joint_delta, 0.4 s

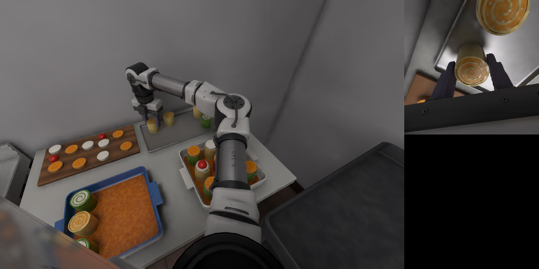R joints -8 98 -90 76 -82 93 -100, 661 436 43, -1 -1 -100, 6 -100 1, 47. Torso joints 596. Base. Head 22 45. Camera 245 30 510, 66 26 -71, 37 -93 0

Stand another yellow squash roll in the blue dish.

R499517513496513516501496 B500500500
